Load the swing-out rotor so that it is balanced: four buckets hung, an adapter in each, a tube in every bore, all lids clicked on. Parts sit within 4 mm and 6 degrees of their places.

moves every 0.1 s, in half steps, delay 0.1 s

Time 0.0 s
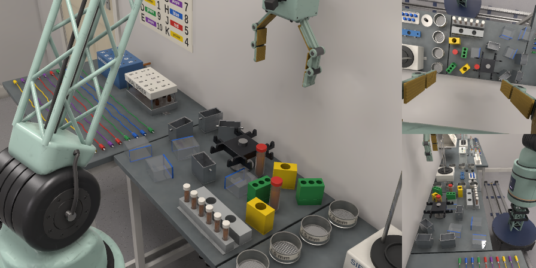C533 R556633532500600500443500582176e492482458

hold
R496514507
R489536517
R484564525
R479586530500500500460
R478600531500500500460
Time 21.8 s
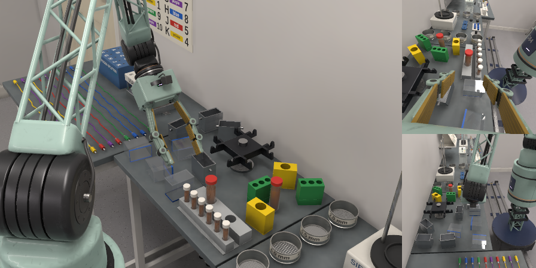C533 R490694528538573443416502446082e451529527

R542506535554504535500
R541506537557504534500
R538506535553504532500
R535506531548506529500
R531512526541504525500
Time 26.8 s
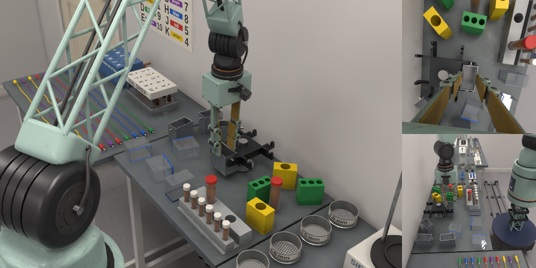C533 R520700545500600500418500443043e495510498

hold
hold
R500500500500500500510
hold
hold
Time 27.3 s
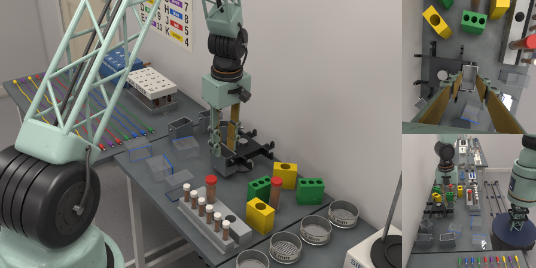C533 R520701545500600501418501443044e495511498

hold
R502496501
R502472508500504500500
R504448521502510501500
R509452550505524503500
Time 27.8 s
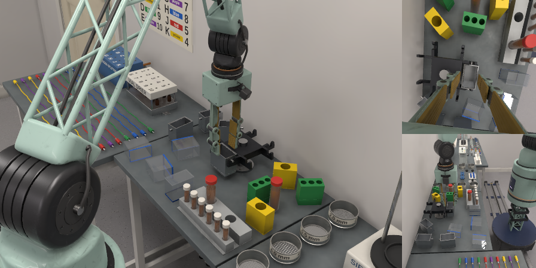C533 R521697546500600501417501444054e494509497

R514476581508536502534
R517500601510544503500
R515506604511546501500
R520510605512546502500
R520512605515546502500
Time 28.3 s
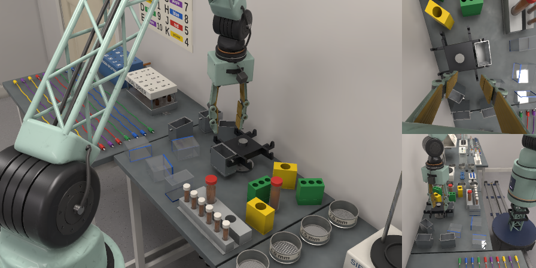C533 R524693568500600507403501476077e493511500

R519514602515546502500
R516518598515544502500
R512532573512532500500
R508544543510520499500
R504534518
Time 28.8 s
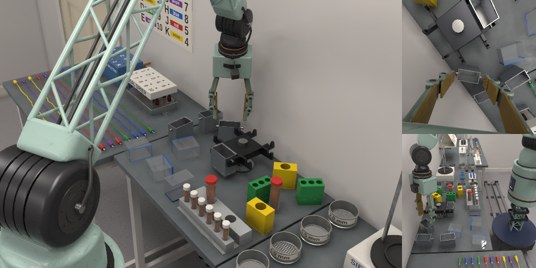C533 R528698591502599514401500511088e494522510

hold
R498500499
hold
hold
hold
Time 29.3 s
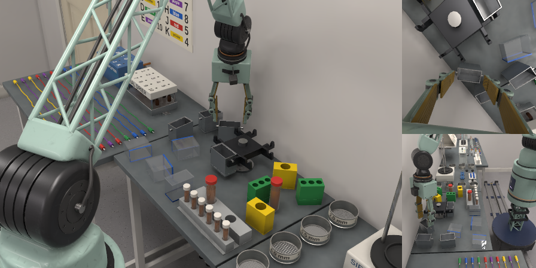C533 R528701592503598517401500513088e494525512

R500508500
R500516500
R500522500
R500520500
R502514501
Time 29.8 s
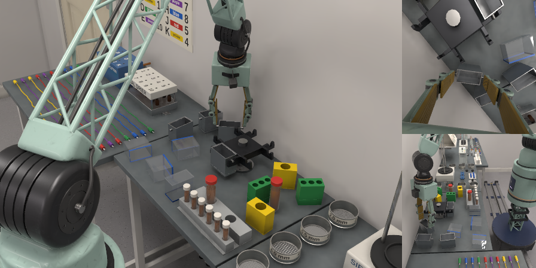C533 R528704592503598517401500513088e495527513

R502506501500500500479
hold
hold
hold
hold
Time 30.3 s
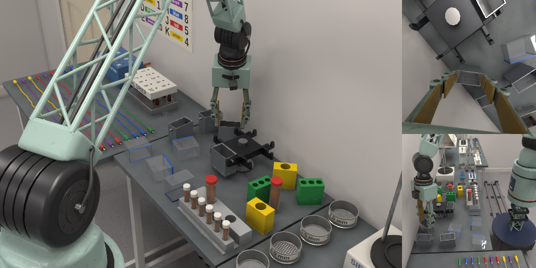C533 R528706592503598517401500513076e495528514

hold
R500496500
R500468500
R500436500
R501404498
R503396495499504502500
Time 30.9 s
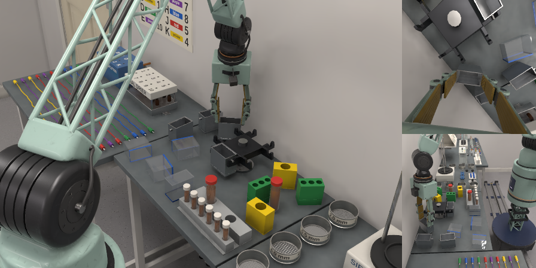C533 R528699592503598518401500513075e494524511

R514398483499516502500
R529408468499530502500
R544434449500546500500
R554456436500558500500
R559474430498562499500
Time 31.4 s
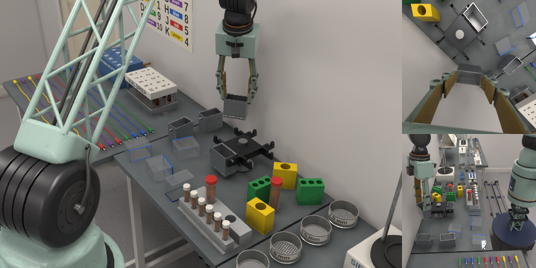C533 R533676586505598517406500533075e491508498

R561484431497562501500
R558506432496560500500
R553528438497556498500
R537550459497538496500
R516558479498520499500
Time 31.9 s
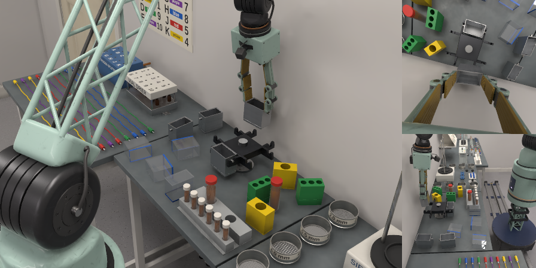C533 R548674569512599512436499577075e496504491

R504542493
hold
R500498500
hold
hold
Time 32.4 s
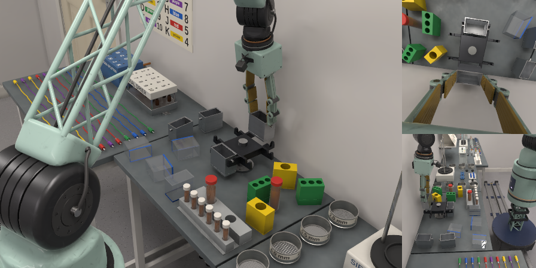C533 R551682566514598510443500582075e499508493

hold
R500508500501500498500
R500518500
R500532500
R500540500
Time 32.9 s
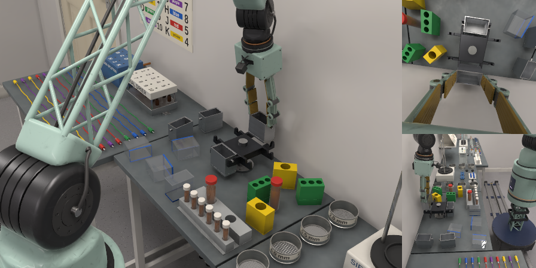C533 R551684566514598510443500582075e500509494

R500552500
R500556500
R500552500
R498538499
R498518499
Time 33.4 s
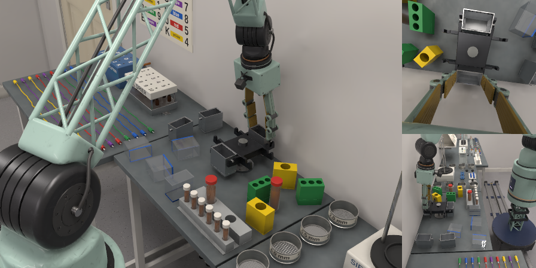C533 R551697567514598510443500582075e503517500

R500506500
hold
hold
R501502498500500500511
hold
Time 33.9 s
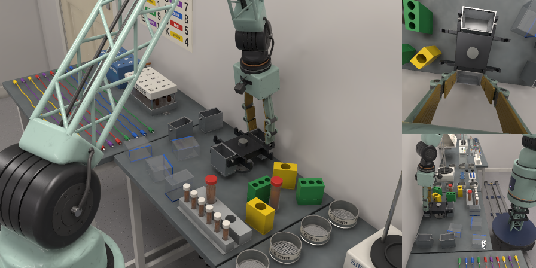C533 R551700567514598510443500582075e504519502

hold
hold
R499494502
R491474511500502500500
R480456523499502502500
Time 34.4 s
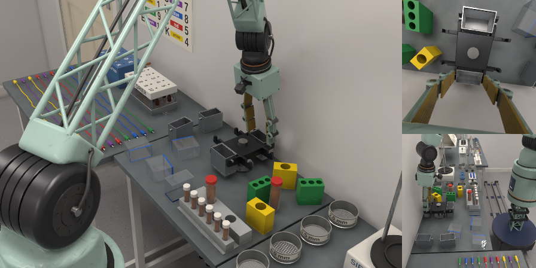C533 R551700566514598510443500582087e504519501

R460466547498502503500
R444492567494502506469
R434508582493502508500
R433506584495504509500
R435506580498504508500
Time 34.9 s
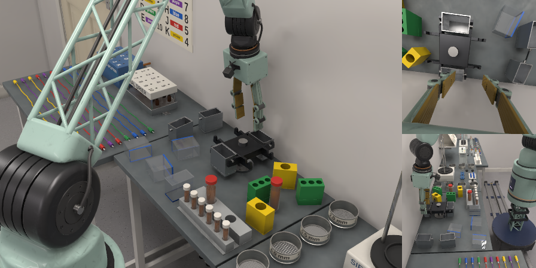C533 R540694579511599506444501583076e496520507

R435508580498502508500
R434508582498502508500
R435506580498502508500
R435508580498502508500
R437510577498504508500
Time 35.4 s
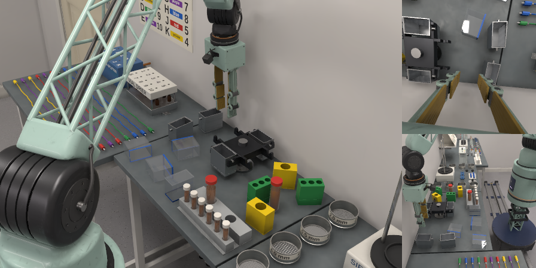C533 R523696600505600502447501585056e487530519

R453524561501502507500
R470536538502502505500
R487528516
R497510505503500502500
R501498498
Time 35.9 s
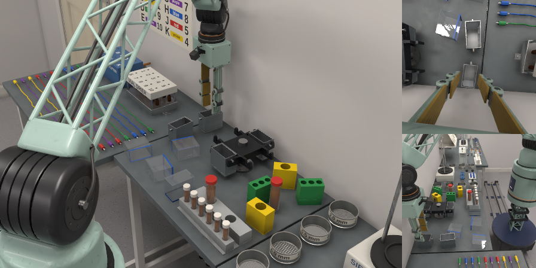C533 R512702613501600499449502586056e482541528

hold
hold
hold
R502514501
R502528501
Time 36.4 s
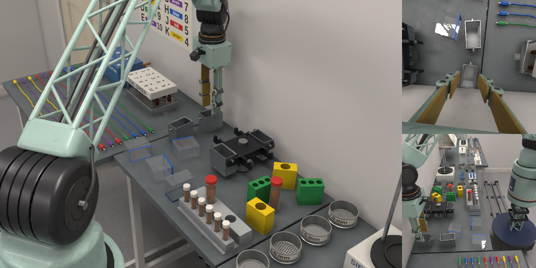C533 R512701613500600500449500586056e483540528

R500526500
R500512500502500501500
hold
hold
hold
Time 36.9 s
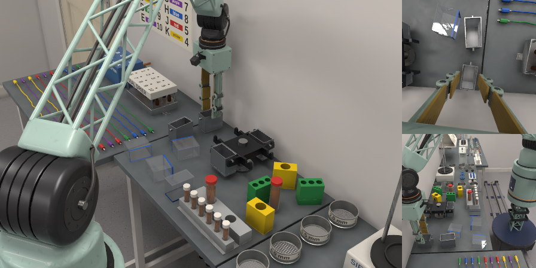C533 R512705613500600501449499586056e484543529

R500500500500500500480
hold
hold
hold
hold
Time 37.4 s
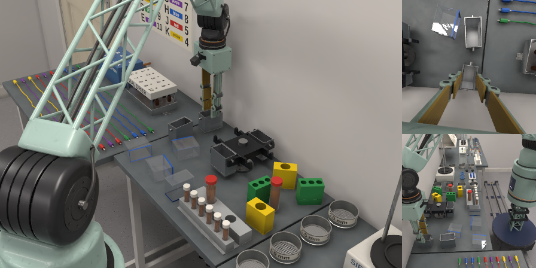C533 R512706613500600501449499586044e484543529

hold
R500494500
R500468496
R501438489
R509416471500498500500
R516416450
R523434426497496501500
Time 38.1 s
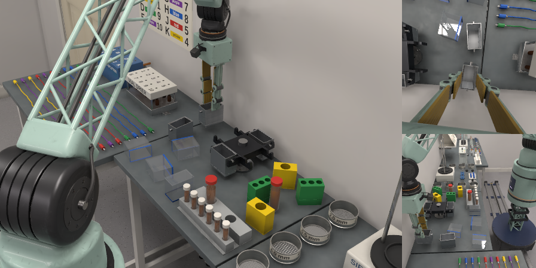C533 R512695610500600501448499585044e483534524

R526450412
R530466405496496500500
R530468400495496502500
R530470400495496502500
R530474405496496500500
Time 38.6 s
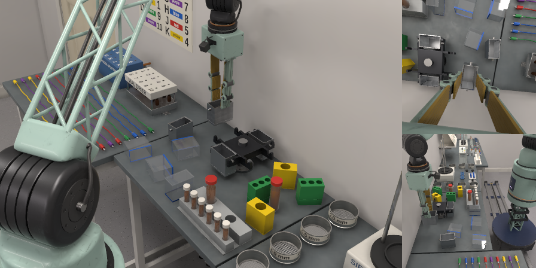C533 R520682588500600502445498584044e486516508

R523496426496496500500
R514520450
R508524477
R502510492
hold
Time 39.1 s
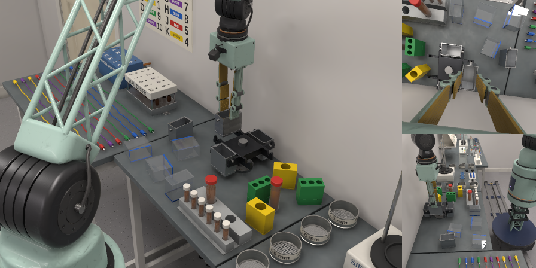C533 R525683572500600500443500582044e490510500

hold
R502508501
R502518501502498501500
R502532501
R500540500
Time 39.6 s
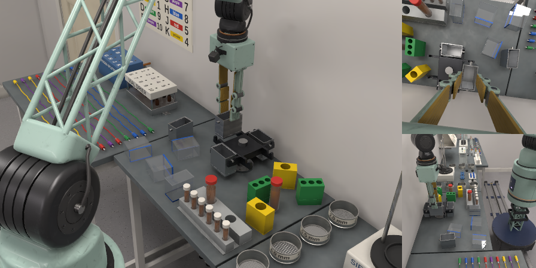C533 R525685572500600500443500582044e491512502

R500552500
R500560500
R500552500
R500540500
R500520500
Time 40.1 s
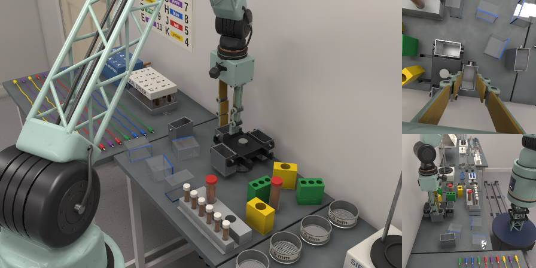C533 R525698572500600500443500582044e494519507

hold
hold
hold
R500500500500500500510
hold
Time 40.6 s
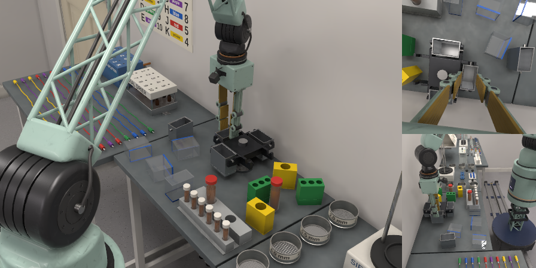C533 R525700572500600501443499582044e494521509

hold
hold
R498496499
R492474502
R481454510500498500500
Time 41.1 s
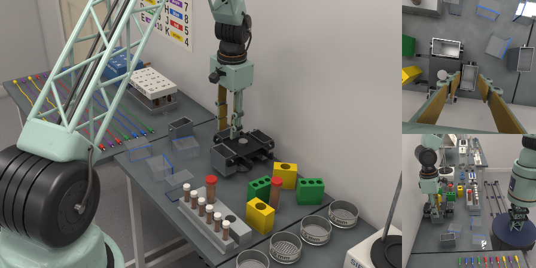C533 R525700572500600500443500582054e494521509

R455458528500496500500
R430484544500494500503
R416504552498494499500
R414510553498494499500
R414510553500492500500
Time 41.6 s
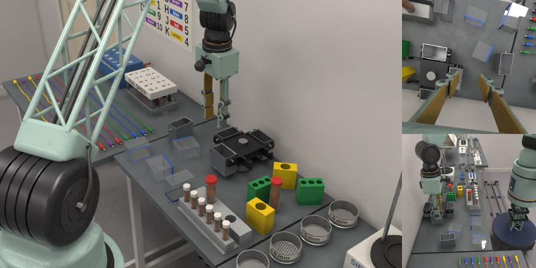C533 R512694579501600500440500580057e484517510

R415510551501492503500
R415508551501492503500
R420512549501494503500
R438528537502496501500
R464538524502496501500
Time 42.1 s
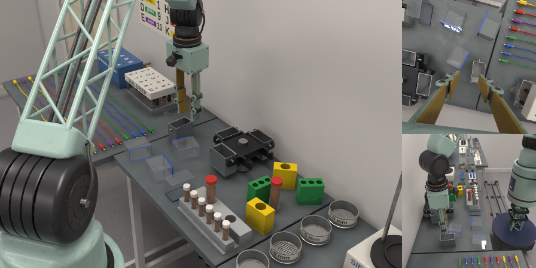C533 R490696592501600499435501576057e470522519

R485528510
hold
hold
hold
R500508500502500501500
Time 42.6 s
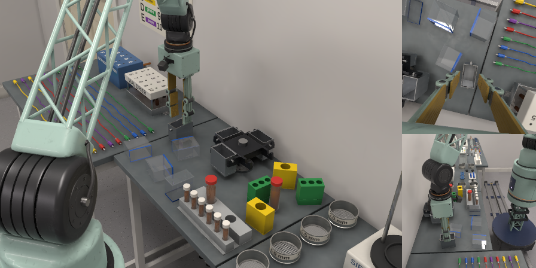C533 R485701595501600499433501575057e467526522

R500514500503502502500
R500520500
R500518500501500503500
R500512500
hold
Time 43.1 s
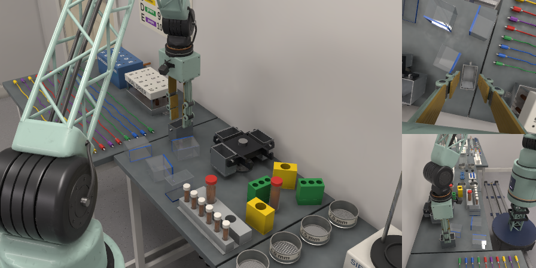C533 R485705595499600501434499575057e469528523

R500502500
hold
R500502500500500500478
hold
hold
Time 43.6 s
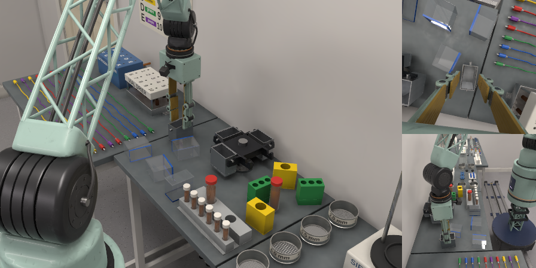C533 R485706595499600501434499575056e469528524

hold
hold
hold
R500494500
R500468500
R501436498
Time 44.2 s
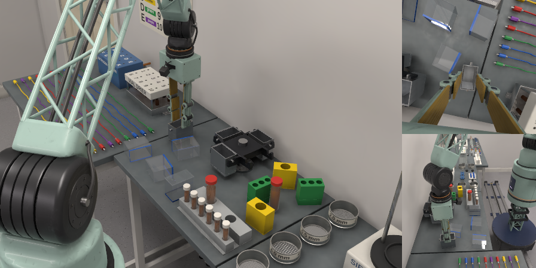C533 R485705595499600501434499575043e469528524

R510410490
R526406478500502500500
R548422458
R563444441497504501500
R575470432497504501500
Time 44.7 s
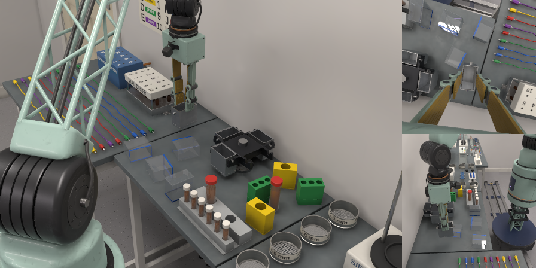C533 R490686591499600502434498575043e470514512

R577480426496504500500
R579484427497504498500
R579484427497506498500
R579484427
R579486427497504498500
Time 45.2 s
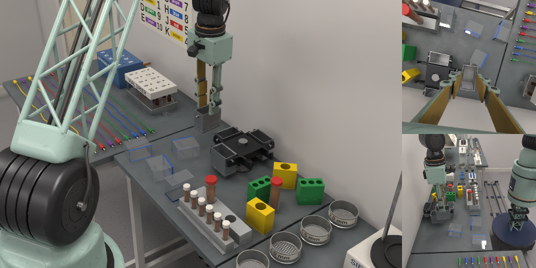C533 R510680573499600502438498578043e482506500

R580486426497504498500
R581484428497504498500
R579484427498504499500
R579488427498506499500
R578496429497506496500
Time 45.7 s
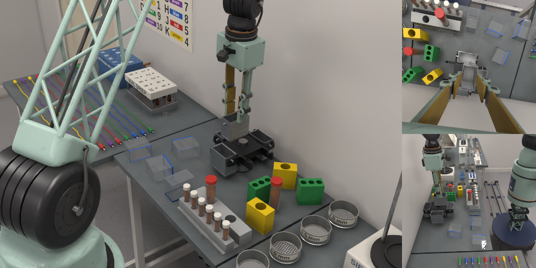C533 R531676554499600501440498580043e493501488

R572508432
R549532452497502498500
R528548474
R510538494
hold
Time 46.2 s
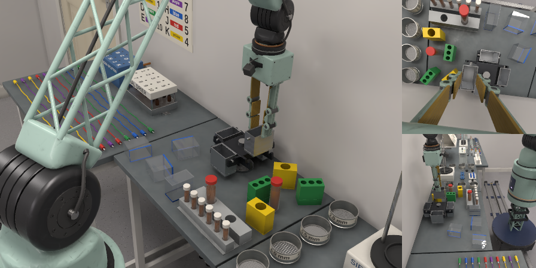C533 R547681541499600501443499582043e504502482

hold
R500498500
R500502500
R500508500
R500518500
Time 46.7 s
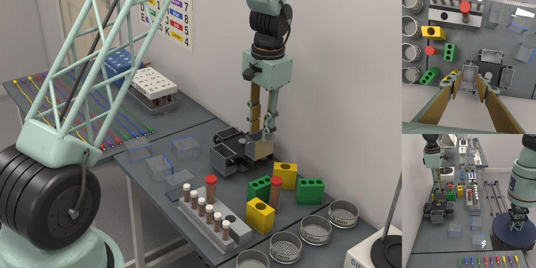C533 R547683540500600500443500582043e505504484

R502532501500502500500
R500544500
R500554500
R500558500
R500550500
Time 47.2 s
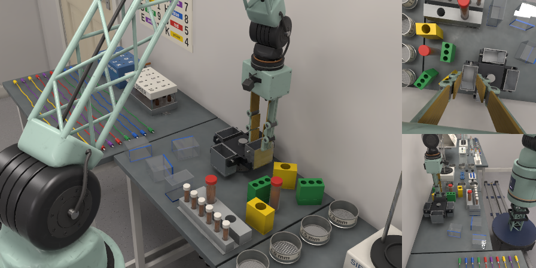C533 R547692541500600500443500582043e508509488

R500538500
R498518499
hold
hold
hold
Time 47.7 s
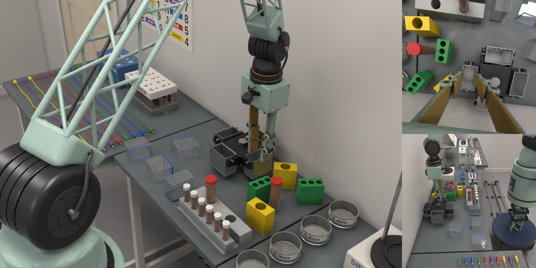C533 R547700541500600500443500582043e511514492

hold
R501500498500500500510
hold
hold
hold
hold
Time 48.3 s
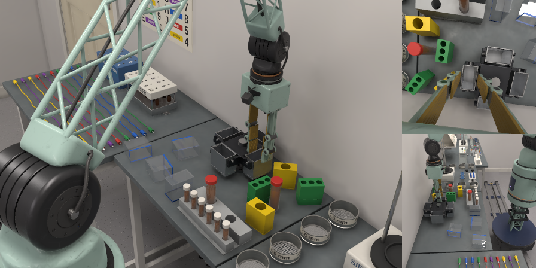C533 R547700540500600500443500582054e511514492

hold
R505484496500502500500
R517456486501508498500
R539450467502518497495
R565474445502532497500
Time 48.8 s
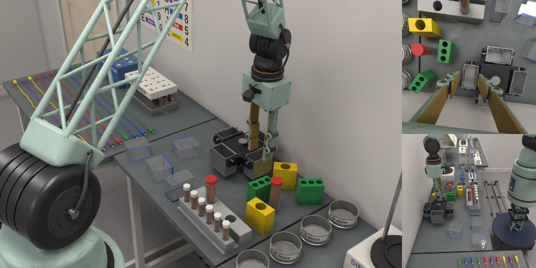C533 R548697539500600500445500584054e510512489

R584502430502540497500
R592510425500544496500
R589510426498544495500
R589512426498542495500
R579520436499536493500
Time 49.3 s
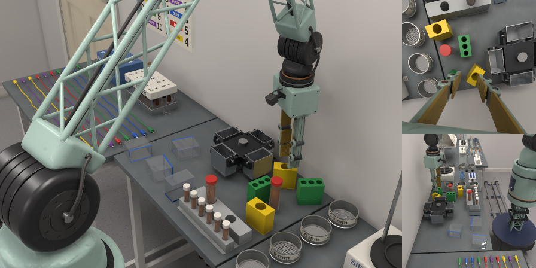C533 R569694523503600501476499597049e521510477

R558532452499528493500
R532536475498516495500
R513522489
hold
hold
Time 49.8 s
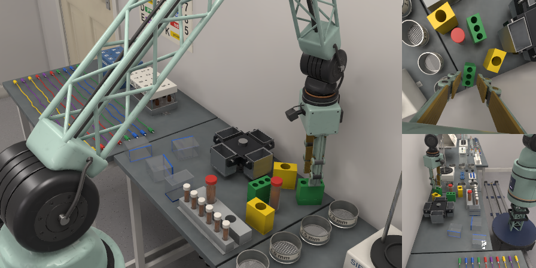C533 R582701512506600501497499600049e531514473

R500500500
R500506500
R500514500498502499500
R500522500
R500524500
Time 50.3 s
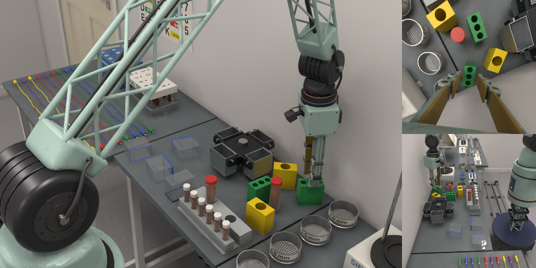C533 R582702512507600500497500600049e531515474

R500520500
R500512500
R500504500
hold
R500500500501500498479
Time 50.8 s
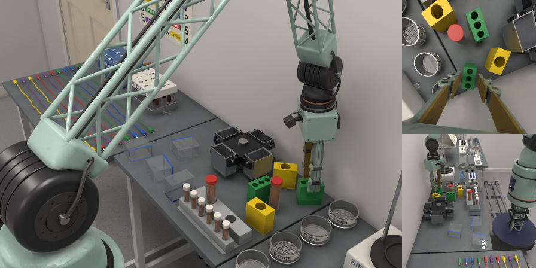C533 R582706512507600500498501600049e533518476

hold
R500500500
hold
hold
hold
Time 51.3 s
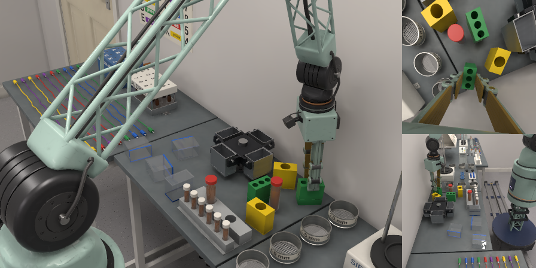C533 R582706512508600500498500600037e533518476

R500496500
R500468500
R499436502
R492408507499498502500
R482404520499494502500
R463418541499488502500
